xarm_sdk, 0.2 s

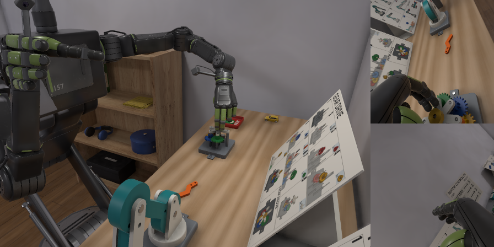R 537 -247 428, 95 32 -2, 32 -92 23, 96, tips 15 -12 123, 21 106 124, 4 106 125, -13 107 122, -28 104 102. L 506 285 99, 0 1 -100, -52 85 0, 36, tips 14 -21 124, 24 -72 126, 7 -72 125, -10 -40 66, -21 -39 59. Base. Camera 878 -458 491, -52 74 -43, 82 57 -1
right.set_servo_cartesian([537.4, -246.6, 427.9, 95.6, -76.5, 103.2])
right.set_gripper_position(850)
right.move_thumb(15.0, -12.0, 123.1)
right.move_index(21.1, 105.6, 124.2)
right.move_middle(3.9, 106.2, 125.3)
right.move_ring(-12.5, 106.7, 121.6)
right.move_little(-28.1, 104.4, 102.2)
left.set_servo_cartesian([506.1, 284.6, 98.8, 179.8, 0.2, -148.5])
left.set_gripper_position(319)
left.move_thumb(14.4, -21.2, 124.4)
left.move_index(23.5, -72.2, 125.6)
left.move_middle(6.6, -72.2, 125.5)
left.move_ring(-10.0, -40.4, 65.5)
left.move_little(-21.3, -39.0, 59.4)
base.move(0.0, 0.0, 0.0)

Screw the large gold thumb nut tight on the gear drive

right.set_servo_cartesian([537.8, -247.0, 428.3, 95.4, -76.5, 103.4])
left.set_servo_cartesian([506.5, 283.5, 99.4, 179.7, 0.1, -130.7])
left.set_gripper_position(322)
left.move_thumb(14.0, -21.3, 124.5)
left.move_index(23.5, -71.6, 125.6)
left.move_middle(6.6, -72.4, 125.4)
left.move_little(-21.2, -39.2, 59.8)
base.move(0.1, 0.0, 0.0)
